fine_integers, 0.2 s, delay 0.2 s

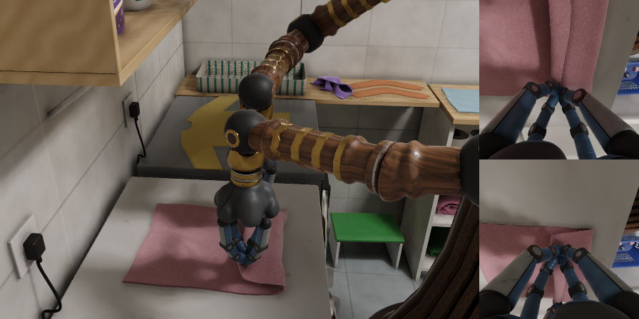R 595 -197 68, 0 0 -100, -34 94 0, 0, tips 0 -10 179, 9 1 181, -3 7 181, -16 1 177. L 684 -9 69, 0 0 -100, -94 -34 0, 0, tips 0 7 181, 12 4 177, 0 -12 180, -10 -2 181. Camera 949 732 723, -28 -83 -48, -95 32 0
59470,-19706,6799,-5414,30914,-29,0,0,-959,17922,864,93,18075,-313,747,18066,-1555,83,17696,68354,-874,6902,25688,-18030,-18,0,0,739,18066,1238,350,17680,8,-1183,17952,-1037,-168,18076

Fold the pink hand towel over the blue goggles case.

59765,-19882,7139,-5413,30910,-60,0,0,-1159,17572,264,-7,17075,-13,147,17216,-1355,-17,17196,68677,-897,7096,25678,-18025,-9,0,0,-161,17167,288,-50,16730,8,217,16752,513,32,16576
